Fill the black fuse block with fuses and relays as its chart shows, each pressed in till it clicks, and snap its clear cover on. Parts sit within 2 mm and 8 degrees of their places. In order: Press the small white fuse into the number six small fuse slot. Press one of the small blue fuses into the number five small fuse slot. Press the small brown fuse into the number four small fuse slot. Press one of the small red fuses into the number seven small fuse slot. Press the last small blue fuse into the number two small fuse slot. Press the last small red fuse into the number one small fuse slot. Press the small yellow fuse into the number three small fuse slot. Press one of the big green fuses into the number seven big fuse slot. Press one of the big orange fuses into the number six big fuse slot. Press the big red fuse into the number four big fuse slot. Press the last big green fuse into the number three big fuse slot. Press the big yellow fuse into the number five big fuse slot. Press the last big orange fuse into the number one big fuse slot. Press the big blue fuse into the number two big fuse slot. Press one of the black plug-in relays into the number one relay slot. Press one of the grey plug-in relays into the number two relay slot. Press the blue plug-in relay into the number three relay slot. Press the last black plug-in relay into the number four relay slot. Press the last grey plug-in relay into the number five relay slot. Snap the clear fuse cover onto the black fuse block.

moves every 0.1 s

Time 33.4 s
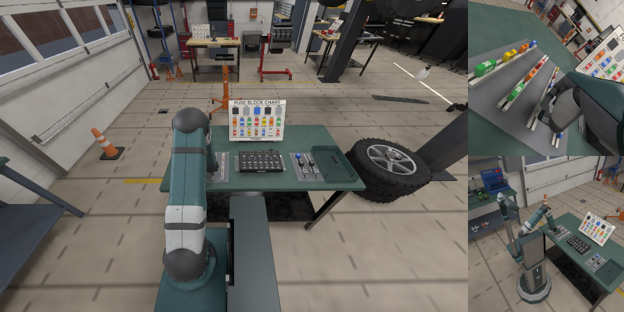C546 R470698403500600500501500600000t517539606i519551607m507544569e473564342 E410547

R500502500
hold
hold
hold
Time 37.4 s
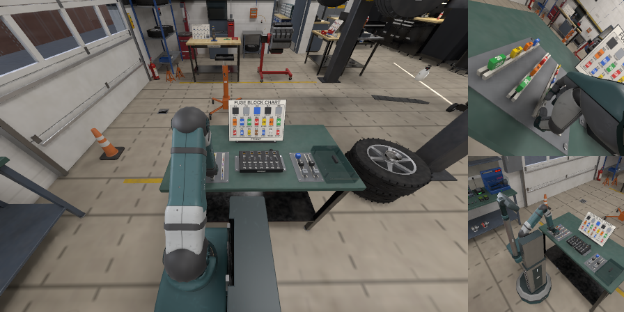C546 R470699398500600500501500600009t517529606i518563608m507543574e473563341 E410547

Rt500503500i500495500
Ri500495500
Rt500498499i500499499
Rt501501498i501497497m500500499
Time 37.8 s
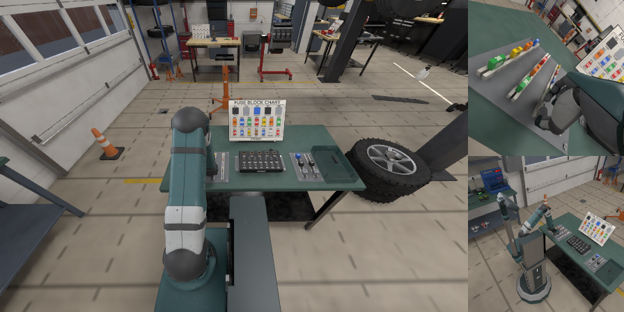C546 R470699398500600500501500600007t517530607i518560609m507543574e473563341 E410547

Rt501504498i501496497m500500497
R500492500
R500478501t500505498i501495498m500500497
R505469510500501500500m500500497
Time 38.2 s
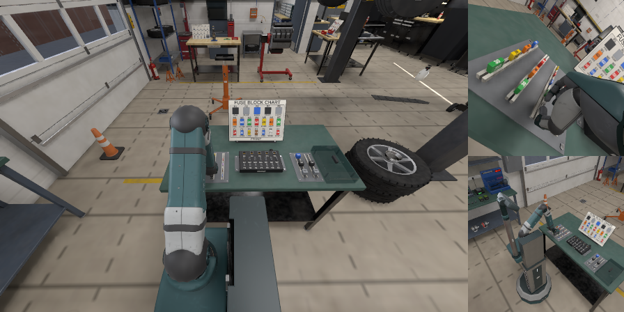C546 R470695398500600500501500600006t518531607i518560608m507543571e473560338 E410547

R514467527500503500500m500500497
R518472536500504500500i501494497m500500497
R517478534500503500500
R512486523500502500500m500500497
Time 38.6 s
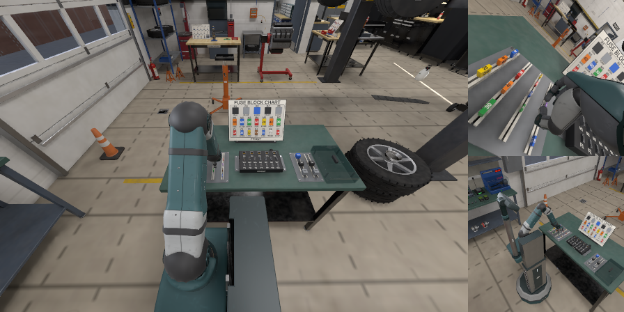C546 R476683411500600500505500600006t518531607i518561608m507543567e476556335 E410547

R506493510
hold
R501500500m500501498
hold
hold
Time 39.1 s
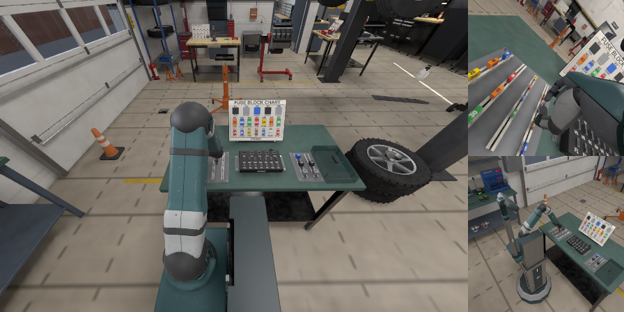C546 R477681414500600500507500600006t518531607i518561608m507544564e476556335 E410547

hold
B495500500
B485500501
B473500501
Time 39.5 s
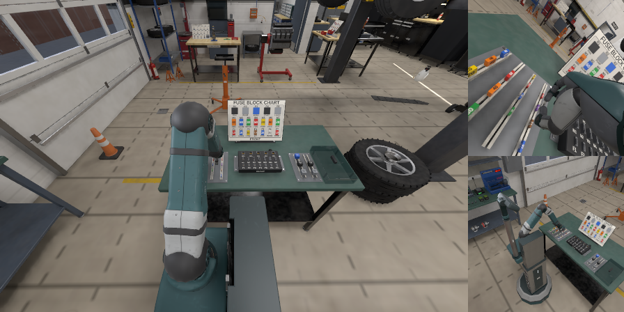C546 R478681414500600500507500600006t518531607i518561608m507544563e476556335 E410547

B463500501
B454500501
B447500502
B441500502
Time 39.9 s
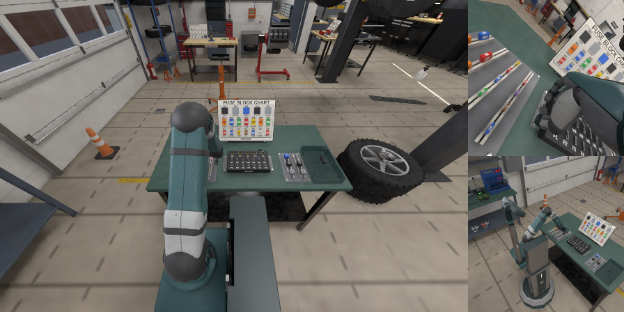C546 R478681414500600500507500600006t518531607i518561608m507544563e474556335 E410547

B435500502
B432500503
B431500503
B432500503
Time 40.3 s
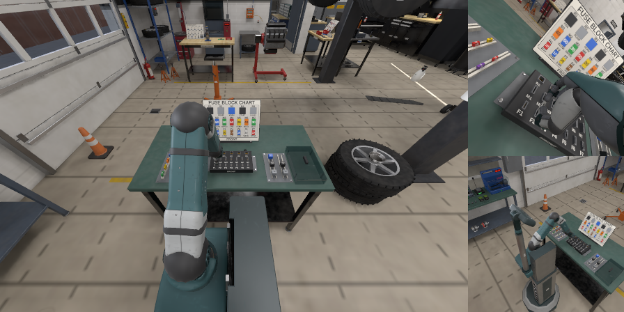C546 R477681414500600500507500600006t518531607i518561608m507544563e473556335 E410547

B435500502
B440500502
B446500502
B454500502
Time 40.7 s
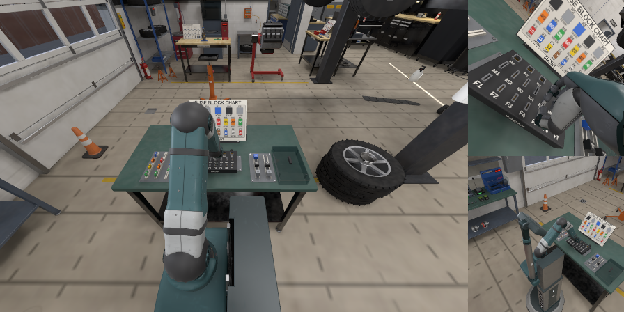C546 R477681414500600500506500600006t518531607i518561608m507544563e473556335 E410547

B463500502
B472500501
B482500501
hold
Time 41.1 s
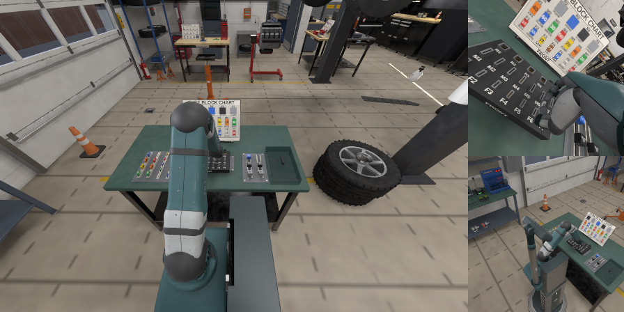C546 R477681414500600500506500600006t518531607i518561608m507544563e475556335 E410547

hold
R499501500 B500500500
R503507500
R506513500500501500500
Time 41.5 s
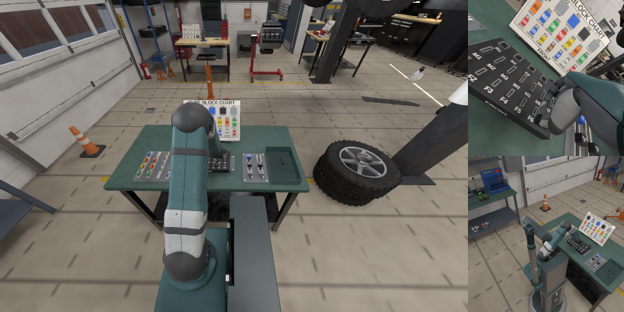C546 R478683414500600500507500600006t518531607i518561608m507544563e476557336 E410547

R504515500
R501513501
R501509500
R501505500
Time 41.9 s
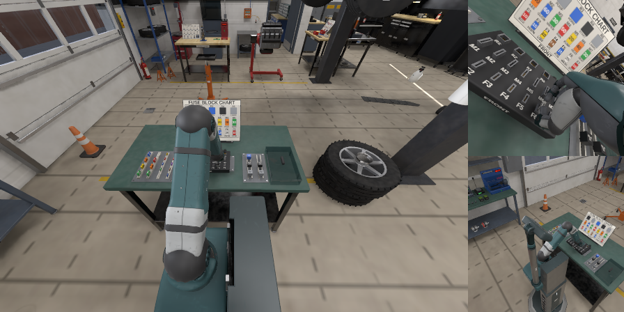C546 R479688414500600500507500600006t518531607i518561608m507544563e477560339 E410547

hold
hold
R500502500t499505497i501493497m500501499
Rt499507496i501491496
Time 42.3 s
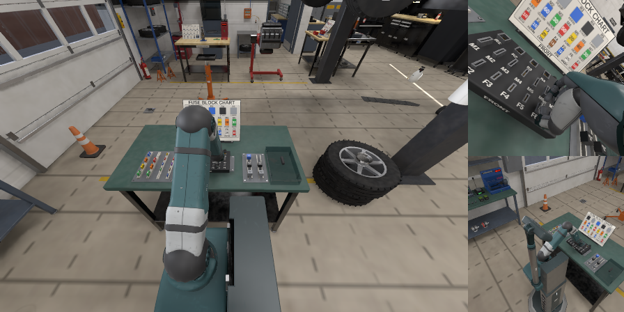C546 R479688414500600500507500600007t518531607i518561608m507545563e477560339 E410547

R500503499
R500503499
R501504499i502490495
hold
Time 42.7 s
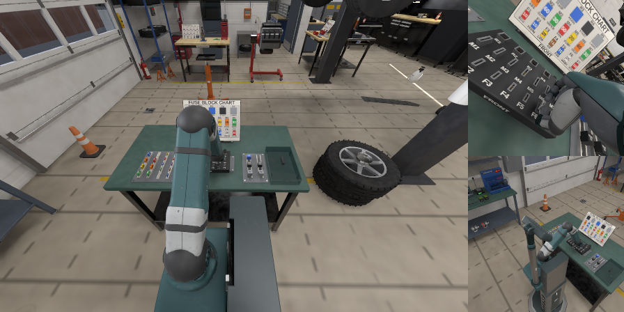C546 R479689414500600500507500600007t517531607i518561608m507545563e477561340 E410547

hold
hold
R501504499t501511494i503487493
R502504499t501513493i503485492
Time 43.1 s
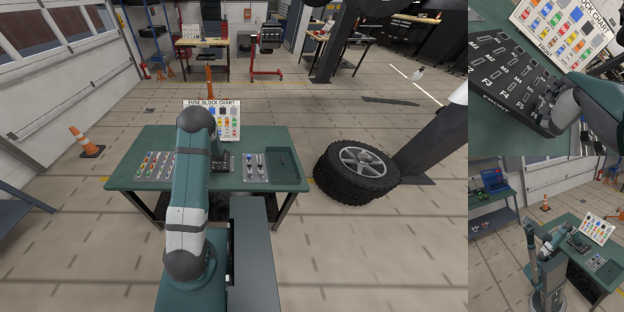C546 R479689414500600500507500600006t517532606i520561608m507545563e477561340 E410547

R502506499
R501508499
R500510498
R500511498
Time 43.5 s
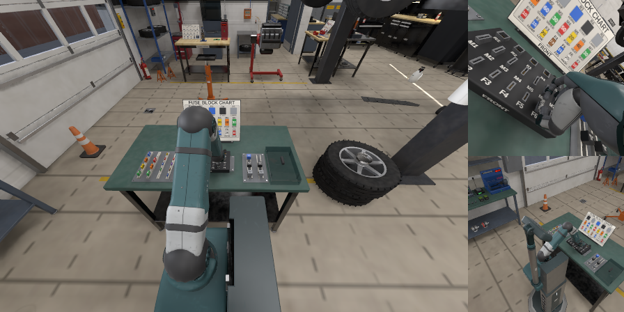C546 R480689414500600501508499600006t517532606i522561608m507545563e478561341 E410547

R500512498499500500500
R500513498
R500511498499500500500
hold
hold
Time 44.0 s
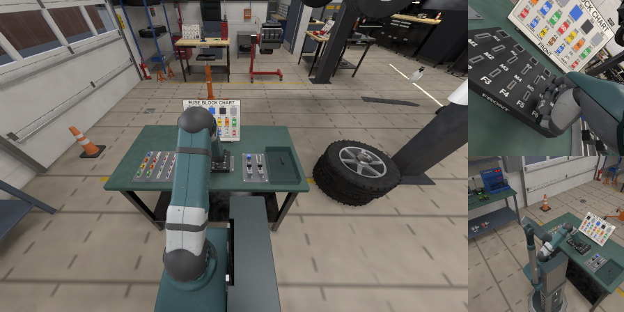C546 R480690414500600501508499600006t517532606i522561608m507545563e478562341 E410547

R501511498
R503511498
R503511498499500500500
hold
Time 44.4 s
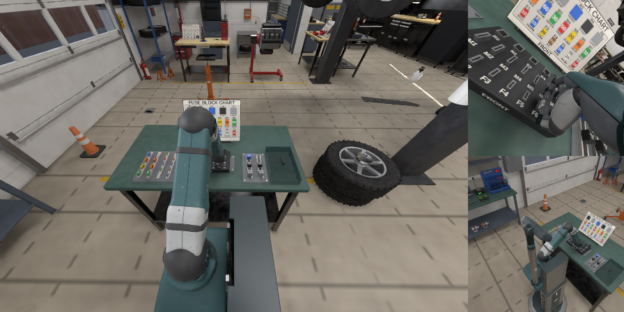C546 R480690414500600501509499600006t517532606i522561608m507545563e478562341 E410547

hold
R502505498t501507497i498491496
R502500499498500500500t500500501i500499500
R502499499t500498500i501502500
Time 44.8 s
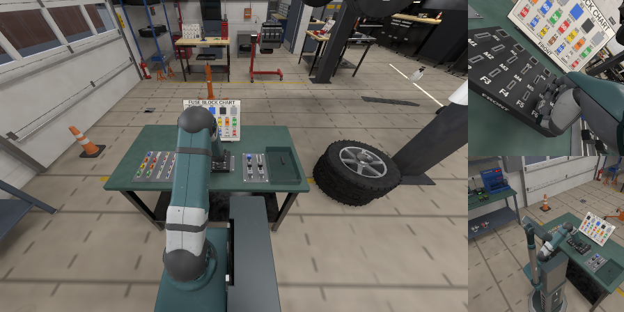C546 R480690413500600500509500600006t517532607i522561608m507545563e478561340 E410547

R502497498t500495501i501504500
R499490495t500496500i501504500
R495484491501499500500i500503500m500499502
R488488478500498500500i498502500m500499505
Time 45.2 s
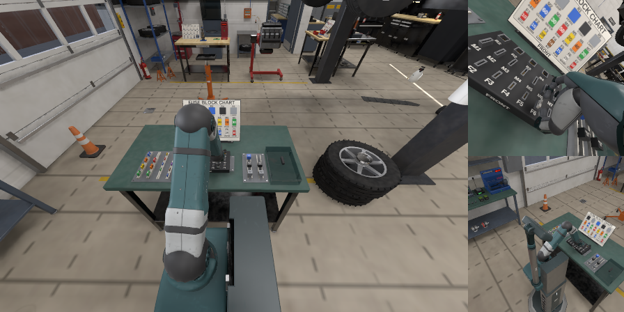C546 R479686410500600500508500600012t517528607i523565608m507545564e478558337 E410547

R482495467500496500500i497501500m500499506
R482499468500496500500i496501500m500500506
R485500475500497500500m500500506
R491501487t501500500i498500500m500500505
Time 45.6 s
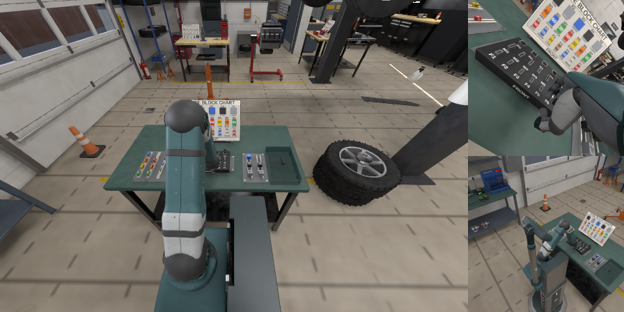C546 R472685398500600501503499600013t517528606i518566608m507544572e475553332 E410547

R496500496i499500500
hold
R500500500
hold
B506500500
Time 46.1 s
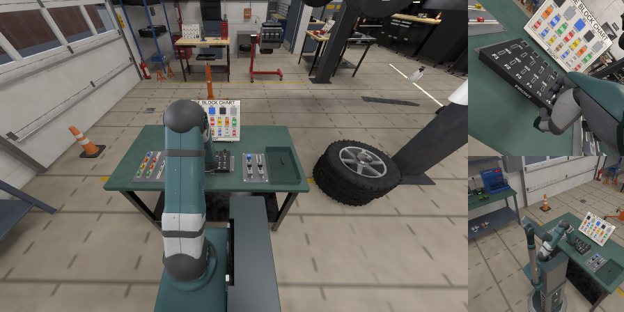C546 R472685398500600500503500600013t518528607i518566608m507544574e474553332 E410547

B517500500
B529500499
B539500499
B549500498
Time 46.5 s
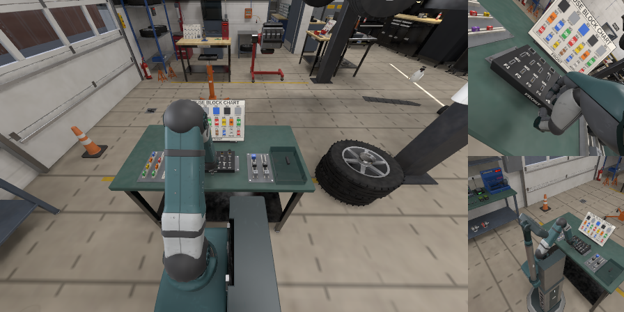C546 R472685398500600500503500600013t518528607i518566608m507544574e474553332 E410547

B556500498
B562500498
B565500498
B567500498
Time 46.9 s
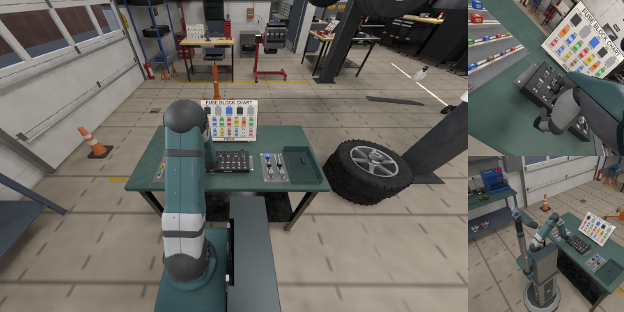C546 R472685398500600500503500600013t518528607i518566608m507544574e474553332 E410547

B565500498
B562500498
B556500498
B548500498
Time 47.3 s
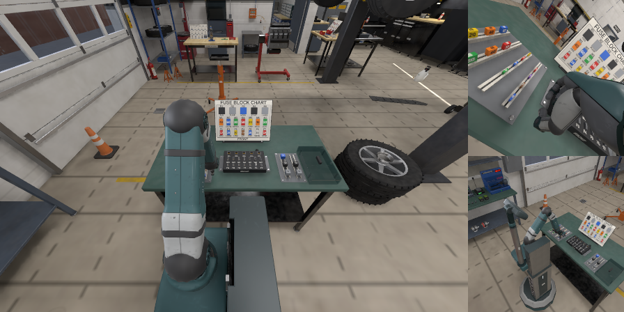C546 R472685398500600500503500600013t518528607i518566608m507544574e475553332 E410547

B539500499
B528500499
B516500499
hold
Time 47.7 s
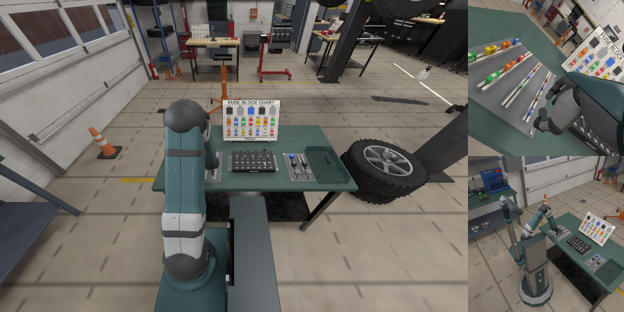C546 R473685398500600500503500600013t518528607i518566608m507544574e475553332 E410547

hold
hold
hold
hold
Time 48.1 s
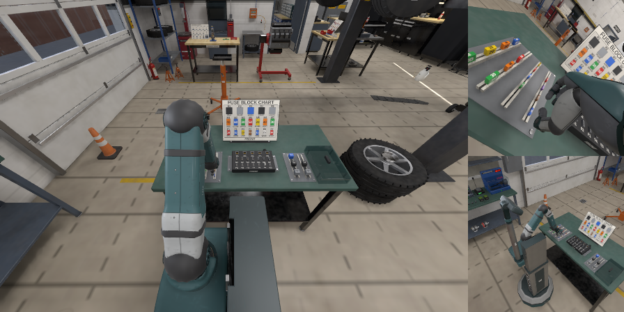C546 R472685398500600500503500600013t518528607i518566608m507544574e474553332 E410547

hold
hold
R501510500
R501521500
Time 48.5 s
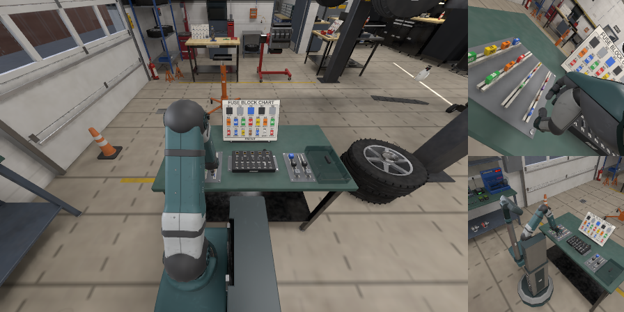C546 R472687398500600500503500600013t518528607i518566608m507544574e474554333 E410547

R501527501
R501526501
R500521500
R500514500
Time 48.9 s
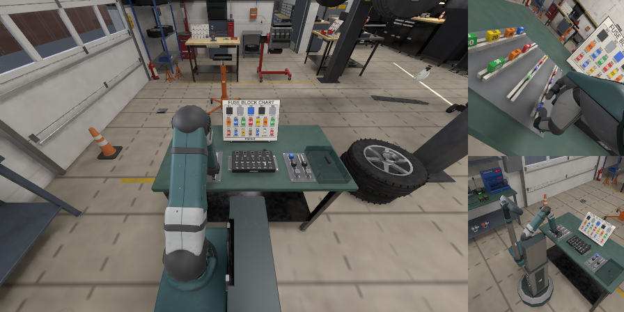C546 R473697398500600500503500600013t518528607i518566608m507544574e475561340 E410547

R500508500
hold
hold
hold
Rt500505500i500495500
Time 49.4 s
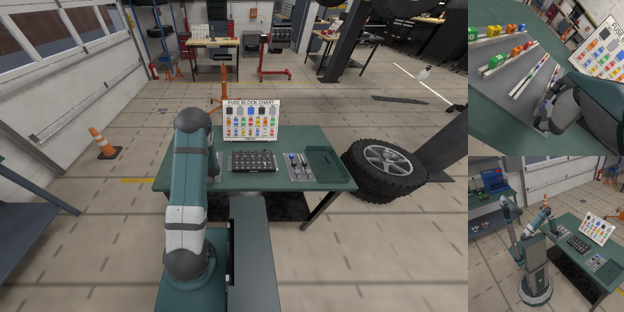C546 R473699398500600500503500600013t518528607i518566608m507544574e475563342 E410547

hold
Ri500495500
Rt500502500i501495500
Rt500498499i500499499
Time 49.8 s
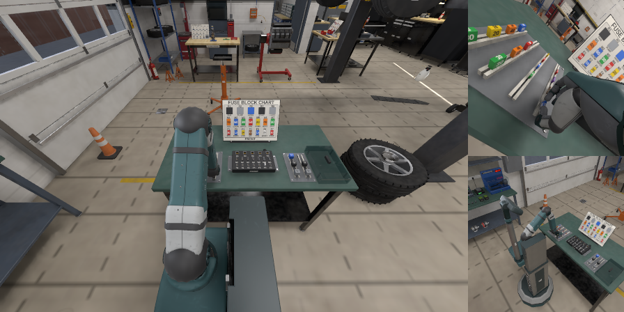C546 R473699398500600500503500600006t517532607i518562608m507544574e475563342 E410547

Rt500500498i500497498m500500499
Rt501503497i501496497m500500497
hold
R500492500t500505498i501495498m500500497
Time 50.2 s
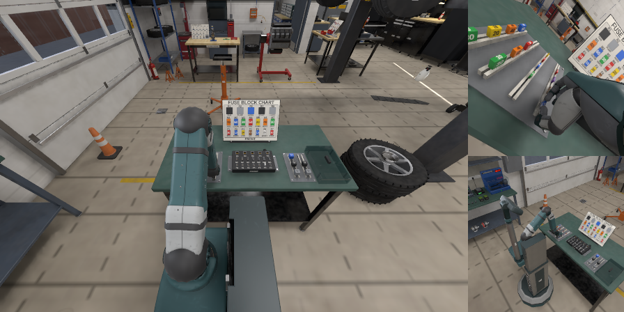C546 R473699398500600500503500600006t518531606i518561607m507544571e475563342 E410547

R500479500m500500497
R503469510500501500500m500500497
R509466526500502500500m500500497
R511471536
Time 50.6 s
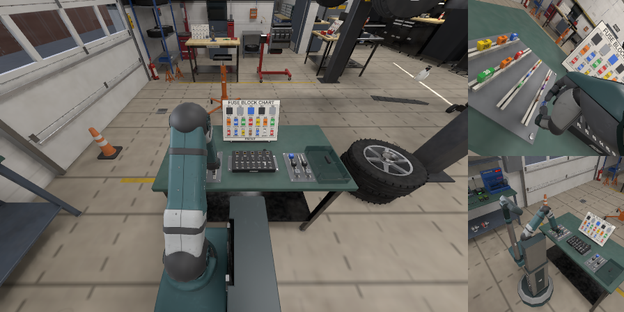C546 R474688404500600500504500600006t518532606i518561608m507544568e475556336 E410547

R510478534499502500500m500500497
R508486523
R504493511m500500497
R501498503501500500500
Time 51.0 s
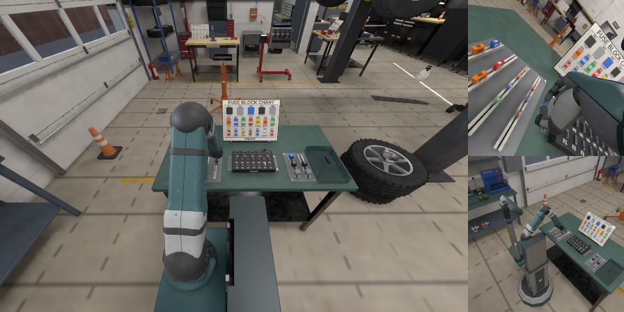C546 R477681414500600499506501600006t518532606i518561608m507544564e476556335 E410547

R500500500
hold
B497500500
B489500500
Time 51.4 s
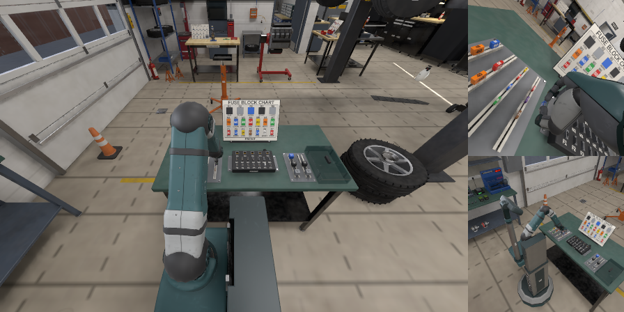C546 R477681414500600500506500600006t518532606i518561608m507544563e477556335 E410547

B476500500
B464500501
B453500501
B445500501
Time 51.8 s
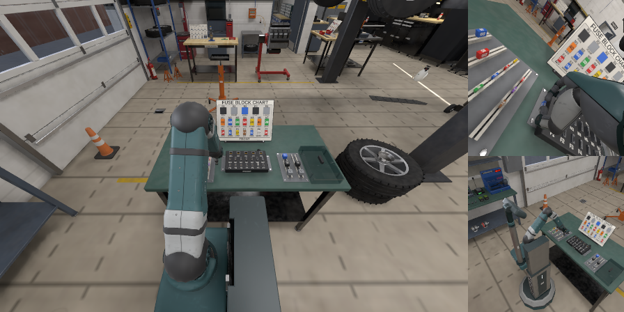C546 R478681414500600500506500600006t518532606i518561608m507544563e479556335 E410547

B439500501
B436500501
B435500501
B437500502
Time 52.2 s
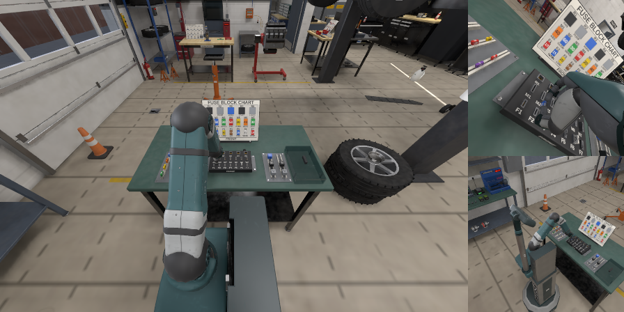C546 R477681414500600500506500600006t518532606i518561608m507544563e476556335 E410547

B441500502
B449500501
B459500501
B469500501
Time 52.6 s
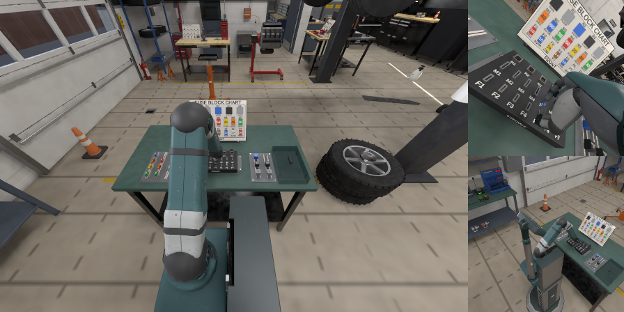C546 R477681414500600500506500600006t518532606i518561608m507544563e475556335 E410547

B481500500
hold
hold
hold
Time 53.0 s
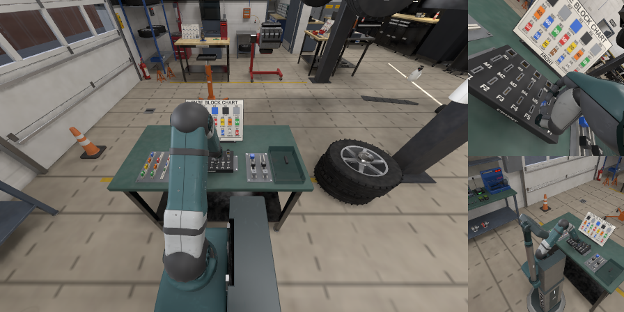C546 R477681414500600500506500600006t518532606i518561608m507544563e476556335 E410547

hold
hold
hold
hold
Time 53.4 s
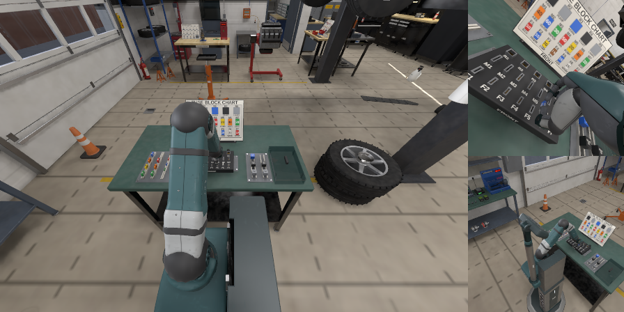C546 R477681414500600500506500600006t518532606i518561608m507544563e476556335 E410547

R499507501
R498514502500499500500
R498516502
R499513501
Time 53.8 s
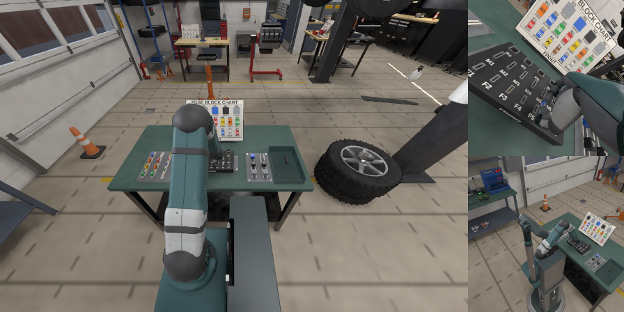C546 R477686414500600500505500600006t518532606i518561608m507544563e476559338 E410547

R500508500
R500505499
hold
hold
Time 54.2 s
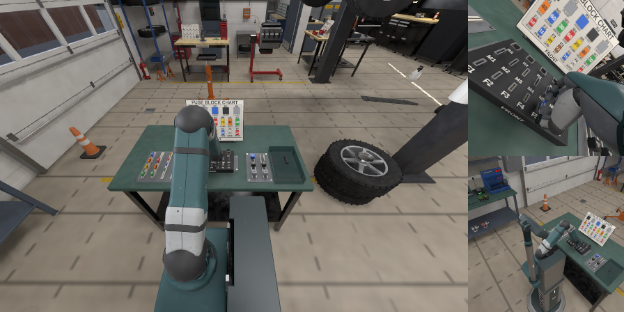C546 R477688414500600500505500600006t518532606i518561608m507544563e476561339 E410547

hold
R500501500t500506497i501492496m500501500
R500502500t501507497i502491496
R500503500
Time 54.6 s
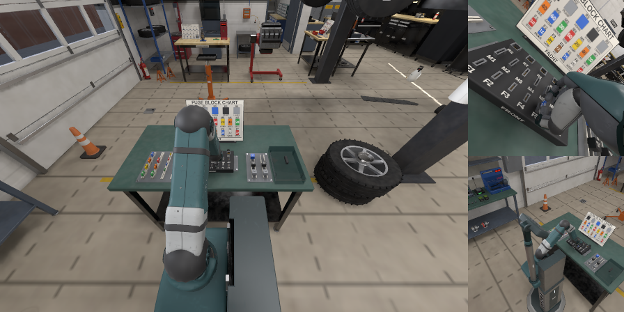C546 R477689414500600500505500600006t518532606i518561608m507545563e476561340 E410547

hold
R500503499m500500499
R501503499
hold
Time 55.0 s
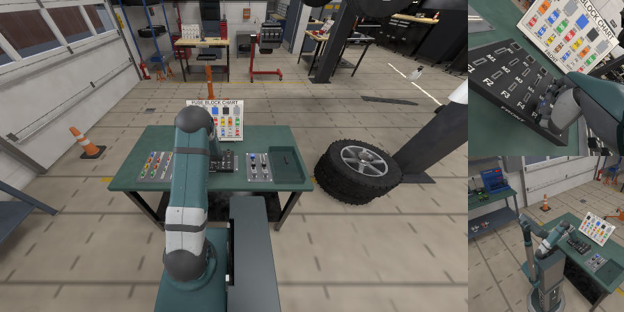C546 R477689414500600500506500600006t518532606i519561608m507545563e476561340 E410547

hold
hold
R501504499t500511494i501487493m500500501
Rt501513493i502486492
